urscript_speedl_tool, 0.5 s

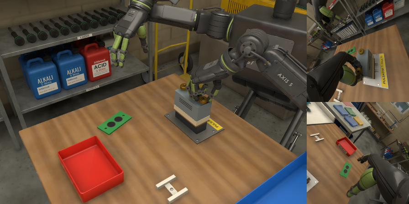R -63 396 768, 0 100 0, -65 0 -76, 96, tips 15 -12 123, 24 105 124, 6 106 125, -10 40 66, -22 39 59. L 149 482 672, 1 100 1, 91 -1 -42, 17, tips 15 -31 124, 24 -60 125, 6 -65 125, -10 -40 62, -21 -40 57. Base. Camera 1416, 0 60 80, 100 0 0

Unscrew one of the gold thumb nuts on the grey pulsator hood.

speedl(in_tool([-0.001, -0.001, 0.000, 0.00, 0.00, 0.00]), a=5) # right
rq_move(0) # right
set_thumb([0.000, 0.000, 0.000]) # right
set_index([0.000, 0.000, 0.000]) # right
set_middle([0.000, 0.000, 0.000]) # right
set_ring([0.000, 0.000, 0.000]) # right
set_little([0.000, 0.000, 0.000]) # right
speedl(in_tool([0.002, 0.000, 0.000, 0.00, 0.00, -0.90]), a=5) # left
rq_move(255) # left
set_thumb([0.000, -0.006, -0.003]) # left
set_index([0.000, 0.004, 0.001]) # left
set_middle([-0.001, 0.005, -0.002]) # left
set_ring([-0.002, -0.002, -0.007]) # left
set_little([-0.001, 0.000, -0.006]) # left
set_base([0.000, 0.000, 0.000])
